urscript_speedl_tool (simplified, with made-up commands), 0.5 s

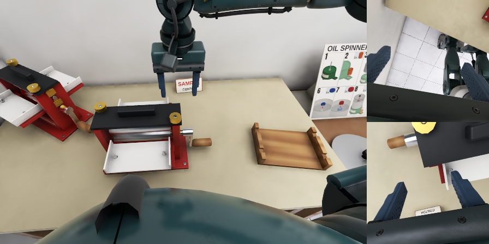R -11 299 358, 0 100 0, -100 0 -8, 70. L -443 125 86, 0 100 0, 97 0 26, 110. Base. Head -15 50. Camera 501, 0 76 64, 100 0 0

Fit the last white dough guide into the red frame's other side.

right: speedl(in_tool([0.046, -0.073, -0.023, 0.00, 0.00, 0.00]), a=5)
right: rq_move(94)
left: speedl(in_tool([0.000, 0.000, 0.000, 0.00, 0.00, 0.00]), a=5)
left: rq_move(0)
set_base([0.000, 0.000, 0.000])
set_head([0.00, 0.00])
